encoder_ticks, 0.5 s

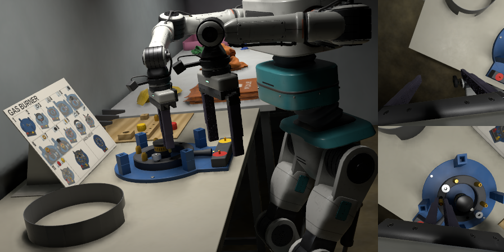R joints 96 1 -103 70 -80 80 67, 493 37 87, 0 0 -100, 0 -100 0, 16. L joints 113 69 -107 96 -81 94 -151, 449 410 177, 0 0 -100, 5 -100 0, 128. Torso joints 344. Base. Camera 867 1586 587, -26 -92 -28, -94 31 -14
3140,2059,871,2839,1142,2956,2807,16,3332,2832,833,3138,1122,3114,331,128,344,0,0,2048

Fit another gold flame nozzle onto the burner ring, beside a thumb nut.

3131,2059,866,2840,1134,2944,2808,0,3332,2832,833,3138,1122,3114,330,128,344,0,0,2048
